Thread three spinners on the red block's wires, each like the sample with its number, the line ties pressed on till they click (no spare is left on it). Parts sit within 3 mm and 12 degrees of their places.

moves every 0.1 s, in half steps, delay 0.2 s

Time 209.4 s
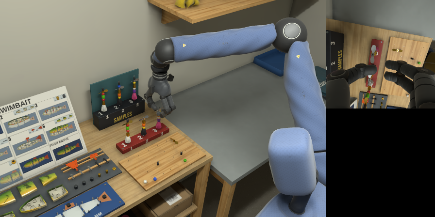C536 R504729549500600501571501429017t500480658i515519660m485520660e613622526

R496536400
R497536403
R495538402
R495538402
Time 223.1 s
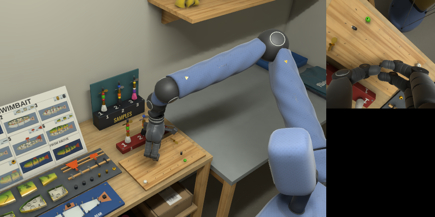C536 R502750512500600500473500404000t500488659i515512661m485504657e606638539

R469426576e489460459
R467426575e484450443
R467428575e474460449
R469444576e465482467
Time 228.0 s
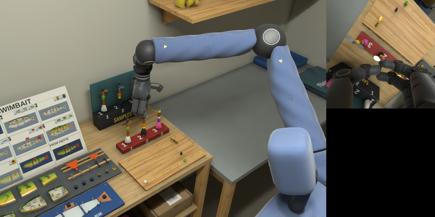C536 R487728549499600500474500404000t500489659i515512662m485501657e598628526

Rt500496500i500504500m500503500
Rt500496500i500505500m500504500
Rt500491499i500507499m500513502
Rt500494499i500504498m500513502
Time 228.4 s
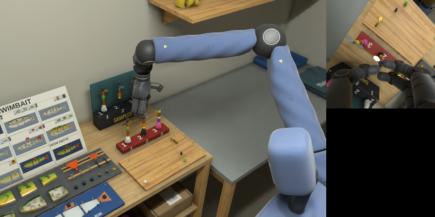C536 R487728548500600500474500404000t500486660i515515662m485503657e598628526

Ri500501498m500511502
hold
Rm500503501
hold
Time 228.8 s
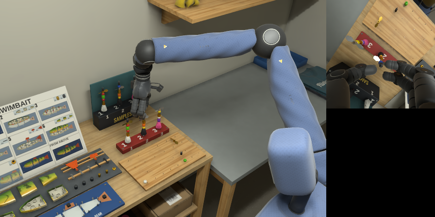C536 R487728548500600500474500404016t500480659i515519660m485516659e597628526

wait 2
R499486497t500501500
R500476496
R513468487
R531470478500504500500e529480492
R557482466500508500500t500502499i500498499m500498499
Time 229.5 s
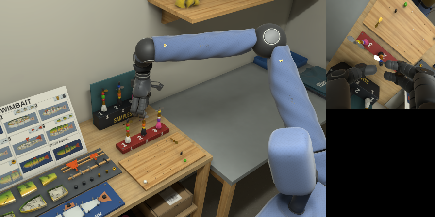C536 R487726548500600500474500404016t500480659i515519660m485518660e598628525

R575500457500510500500t500502500i500498500m500498500
R579526454500514500500t500503499i500498499m500498499
R574550454498516499500t500505497i500496498m500496498
R566566457499518497500t500500501i500499500m500500501e554530545
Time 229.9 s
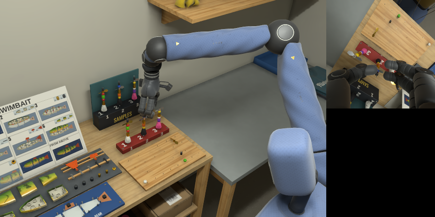C536 R498723542499600501469500405013t500481658i515518660m485517660e610624526

R563572460499518497500t500498501i500500501m500501501e547532544
R560572461498518499500e545536545
R561574463498518499500e543540544
R560572465498516499500e538540539
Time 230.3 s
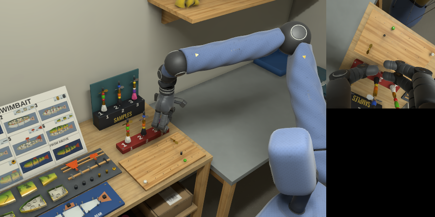C536 R513736533500600501457501410010t500483658i515516659m485516660e623629535

R555566465498514499500e534538535
R541548471500512500500e524530528
R525530481500510500500e515520519
R512512490
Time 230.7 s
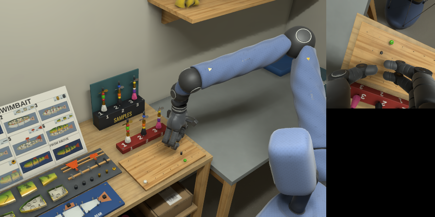C536 R526752526500600500446500416012t500482659i515516660m485517660e631636543

hold
hold
hold
R499504497
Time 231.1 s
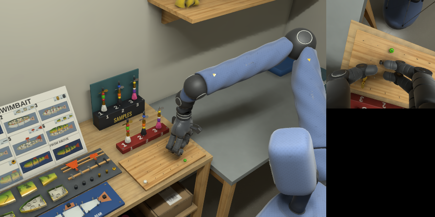C536 R530756524500600501443500418012t500482659i515516660m485517660e633639545

R499512497
R499518497
R499520497
R499516497
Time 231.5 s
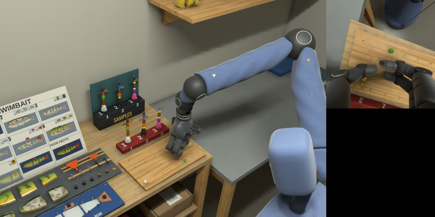C536 R530758524500600500443500418012t500482659i515516660m485517660e633639546

R499508497
R499502497
hold
Rt500504500i500496500m500496500
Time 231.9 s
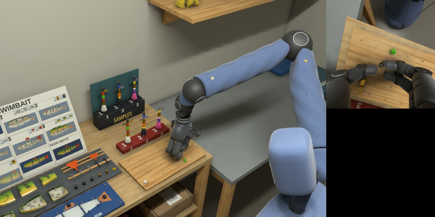C536 R529761524500600500443500418012t500482659i515516660m485517660e632641547

Rt500505500i500495500m500495500
Rt500505500i500495500m500495500
Rt500504500i500495500m500495500
Rt500504500i500495500m500495500
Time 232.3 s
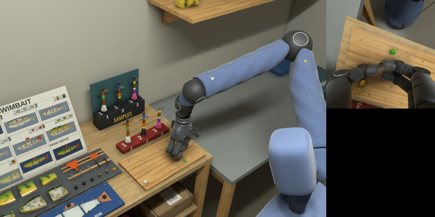C536 R529762524500600500443500418005t500485659i515513660m485513660e632642547

Rt500498500i500500499m500495500
Rt500500498i500499498m500500499
Rt500502498i500497498m500500499
Rt500505497i500496498m500500498
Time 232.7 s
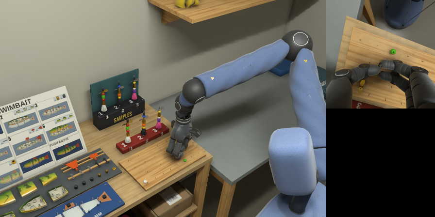C536 R529761524500600500443500418001t500486659i515511660m485508660e632642547

hold
Ri500496498m500498499
hold
hold
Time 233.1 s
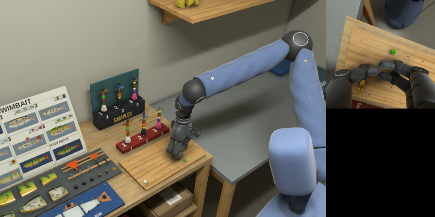C536 R529762524500600500443500418000t500487658i515511660m485508658e632642547

R501494498t500506497i500494497m500498499
R501490498t500507497i500493497m500498499
R499484497m500498499
R496476500i500492497m500498500
R489454513t500506497i500492497e507482486
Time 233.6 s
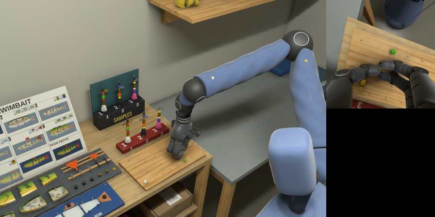C536 R530761524500600500443500418000t500489658i515511660m485505657e632641547

R479434528i500495498m500497500e504472479
R466424546t500504498i500496499m500497499e494472477
R456424561t500504498m500497499e480474477
R453428568t500505498m500497499e470476476
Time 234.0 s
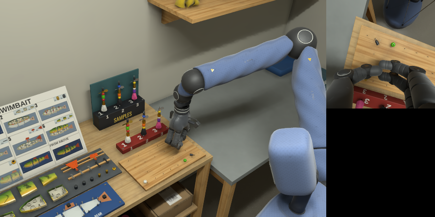C536 R526750529499600500443500418000t500492656i515505658m485505658e633637544

R453428568e464476473
R453426568i500496498m500496499e458476472
R452428570t500502499i500499499m500499500e450478471
R450444569t500499501i500501501m500501501e444486474
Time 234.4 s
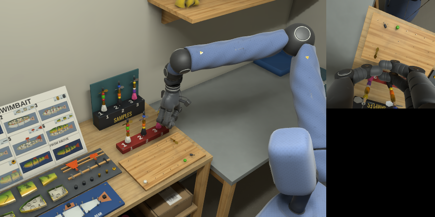C536 R516734544500600499443499418000t500493657i515505659m485505658e628631538

R453462568m500501501e439496479
R462482553
R477498533
R491504513
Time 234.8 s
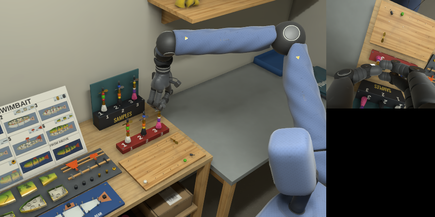C536 R506724559500600499443499418000t500492658i515506660m485505659e616628532

hold
hold
hold
hold
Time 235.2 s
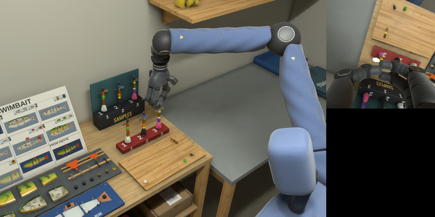C536 R504725562500600500443500418000t500492658i515506660m485506659e612629532

hold
R499498497
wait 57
R501490494
R506486487t500494501i500506501m500506501
R518496469t500486502i500513500m500513501
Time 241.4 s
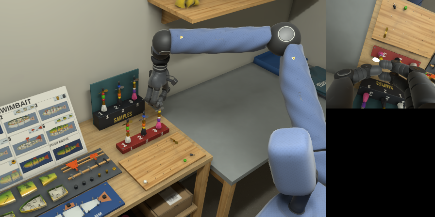C536 R504725562500600500443500418000t500492658i515506660m485506659e612629532

R529512450t500483501i500518500m500518501
R543528432t500487500i500515500m500515500e550506521
R550536418t500493499e558510522
R554540411e555514523
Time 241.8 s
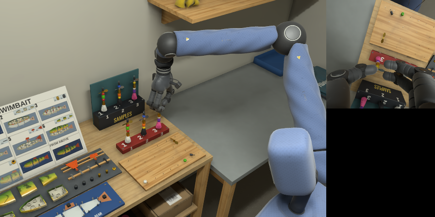C536 R509726555500600501443500418019t500477660i515519660m485519660e617628533

R555542411e551516523
R552540414e545516522
R547538419e537518521
R538528438e525514517
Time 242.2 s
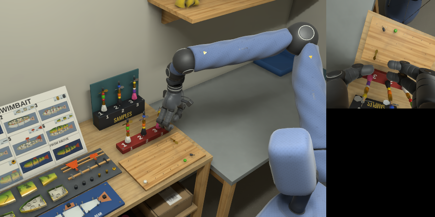C536 R519734539499600501443501418030t500473659i515526660m485525660e629630537

R525516459e516510513
R511508479e507508508
hold
hold
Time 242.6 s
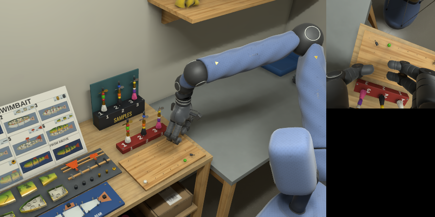C536 R528741525499600501443501418030t500473659i515526660m485525660e636631540

hold
R502498496500488500500t500505500i500496500m500496500
R502500496500474500500t500504500i500499500m500499500
R503502495500460500500t500506498i500497499m500497499
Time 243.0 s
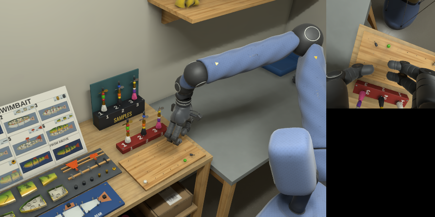C536 R528741525500600500443500418030t500473659i515526660m485525660e636632540

R504502496500452500500t500500499i500499500m500499500e504494496
R507504495500444500500t500502499i500497499m500497499
R508506493500438500500t500500501i500498500m500498500
R510510494500432500500t500501500e507494495
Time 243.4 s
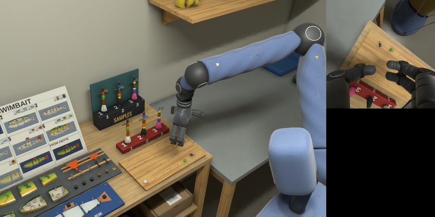C536 R529742525500600500472500404023t500478657i515523660m485523660e636631539

R513512493500428500500t500498501i500501501m500501501e508492493
R516512490500424500500t500502500i500498500m500498500e510494494
R516514490500422500500t500499500i500500501m500501500e511496496
R518516491500418500500t500500501i500499500m500499500e513498497
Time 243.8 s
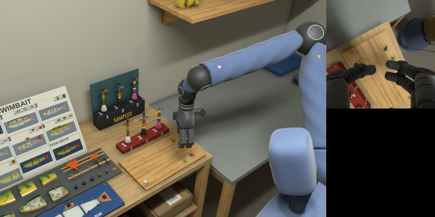C536 R531744524500600500516500401021t500478658i515521660m485521660e638629537

R521518490500418500500t500499500e514498498
R521520488500418500500e513498500
R523520489500420500500e513498500
R521518490500422500500e513500500
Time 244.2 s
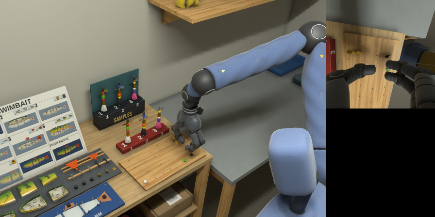C536 R536749522500600500574500433021t500478659i515521660m485521660e640628536

R521516490500424500500e512500499
R515514492500430500500e510498498
R513512493500436500500
R510508494500442500500
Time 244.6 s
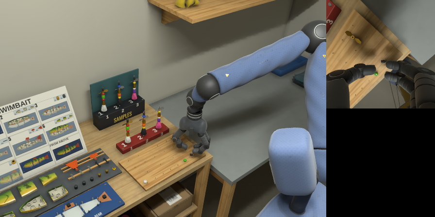C536 R540753521500600500599500484021t500478658i515521660m485520660e643627535

R507504495500448500500
R504504496502456501500
R504502496502466501500e502496496
R503500495500482500500
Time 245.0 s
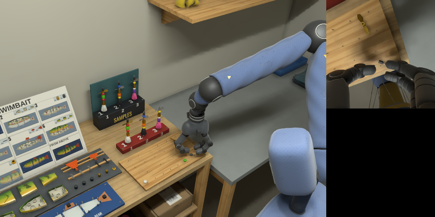C536 R542755520500600500597500526021t500478658i515521660m485520660e644626535

hold
hold
hold
R499496497501500498500
R499498497
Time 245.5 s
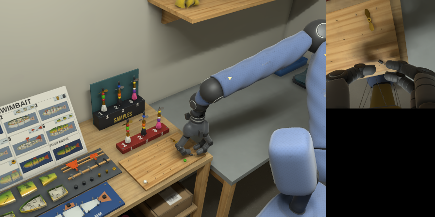C536 R543756520499600501593500537021t500478658i515521660m485520660e644625534

R499506497
R499516497
R499522497
R499522497
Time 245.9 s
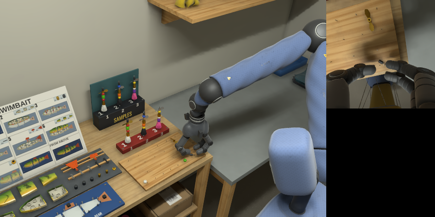C536 R543757520500600501593499537021t500478658i515521660m485520660e643625534

R499518497
R501512498
hold
hold
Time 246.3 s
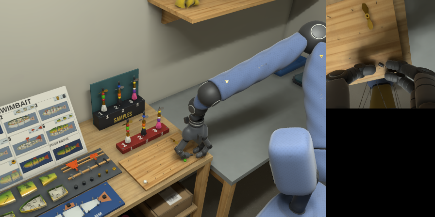C536 R543761520500600501593499537021t500478658i515521660m485520660e641628536

Rt500504500i500496500m500496500
Rt500505500i500495500
Rm500495500
Rt500503500i500495500m500495500
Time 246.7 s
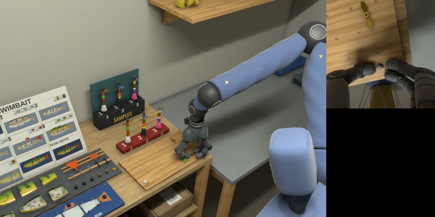C536 R543762520500600501593499537020t500478658i515521660m485520660e641628537

Rt500503500i500495500m500495500
Ri500495500m500495500
Rt500503500i500495500m500495500
Rt500504500i500495500m500495500
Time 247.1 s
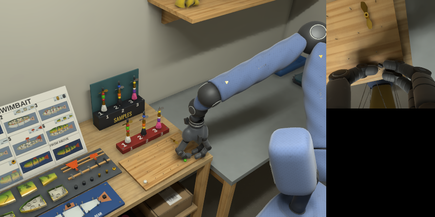C536 R543762520500600501593499537008t500483658i515514660m485514660e641628537

Ri500495500m500496500
Rt500504500i500497500
Rt500499500i500500499m500501500
Rt500501499i500499499m500499499
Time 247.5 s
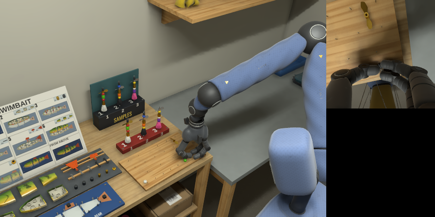C536 R543762520500600501593499537000t500487658i515508660m485508660e641628537

hold
Rt500502499i500498499m500498499
Rt500502499
Ri500497499m500499500
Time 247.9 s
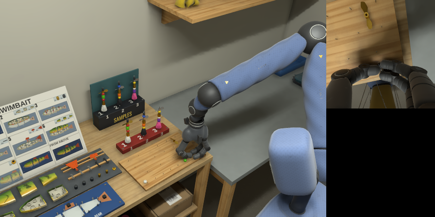C536 R543762520500600501593499537000t500487658i515508660m485507659e641628537

hold
Rt500502499
R499492497
R499484497
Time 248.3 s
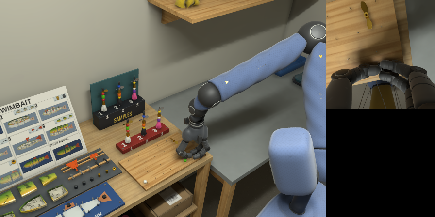C536 R543762520500600501593499537000t500488658i515508660m485506659e641628537

R499474497
R500466496e514486485
R500464496e515484483
R499466497
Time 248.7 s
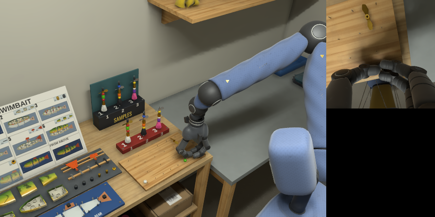C536 R543760520500600501593500537000t500488658i515508660m485506659e642627536

R498478499
hold
hold
hold
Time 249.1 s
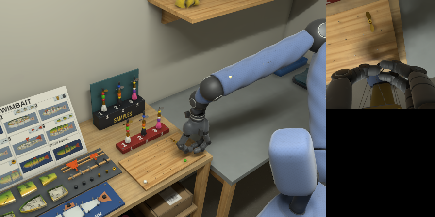C536 R543753520500600501593500537000t500488658i515508660m485506659e645624533

R500482496
R500464496
R498458499500504500500
R495462502500512500500
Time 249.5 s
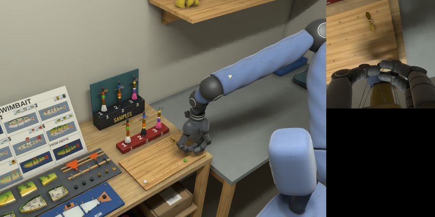C536 R543752520500600501593499537000t500488658i515508660m485506659e645624532

R490468506500524500500e504492493
R488472510500534500500e500494496
R487474512500540500500
R486474511500542500500
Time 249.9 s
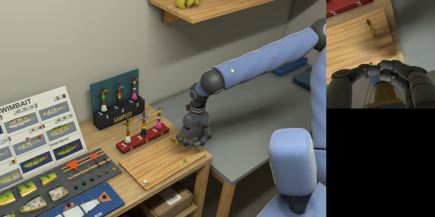C536 R542745521500600501596500528000t500488658i515508660m485506659e647621530

R485474513500544500500
R485472513501546498500
R483472512501548498500e490498497
R482470513502552501500e493498496
